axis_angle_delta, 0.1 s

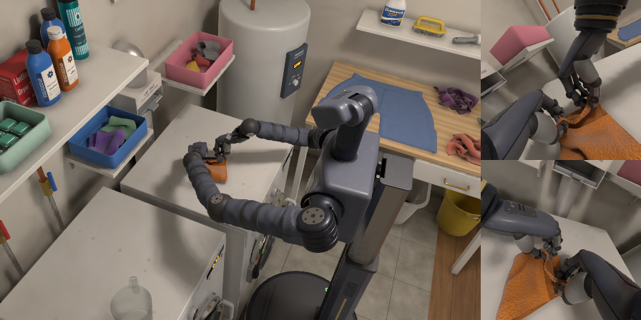R 518 -267 899, 4 25 -97, 90 -43 -8, 5, tips 16 39 123, 21 58 124, 5 60 125, -13 56 122, -27 58 110. L 581 -237 899, -2 -35 -94, -32 89 -32, 4, tips 16 -39 123, 21 -57 125, 4 -58 125, -13 -53 122, -27 -56 110. Base. Camera 105 989 2224, 18 -68 -71, -95 -31 6

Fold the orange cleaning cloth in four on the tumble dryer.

right position: 0.0 0.1 -0.1; rotation: -0.54 -0.83 -0.13 0.3; gripper: 0.6; thumb: -0.1 -0.1 0.0; index: 0.0 0.0 0.1; middle: 0.0 0.0 0.0; ring: 0.0 -0.1 0.0; little: 0.0 -0.1 0.0
left position: 0.1 0.0 0.0; rotation: -0.24 -0.86 0.44 0.4; gripper: 0.0; thumb: 0.0 -0.6 -0.2; index: 0.0 0.4 -0.1; middle: 0.0 0.2 -0.1; ring: 0.0 0.0 0.0; little: 0.0 0.0 0.0
base: 0.0 0.0 0.0
